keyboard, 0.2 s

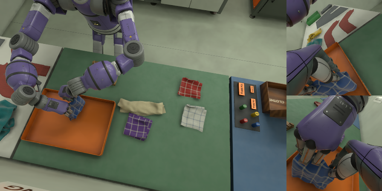R -387 831 252, 0 100 0, 98 0 -19, 1, tips 15 35 126, 22 51 126, 4 52 126, -12 47 122. L -370 831 335, 1 100 0, 98 -1 -19, 1, tips 14 -37 126, 22 -52 126, 3 -53 126, -13 -47 121. Base. Camera 971, 2 93 38, 100 -2 0

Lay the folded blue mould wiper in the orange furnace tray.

R> a11 f9 w2 x1 L> a11 f9 w2 x1
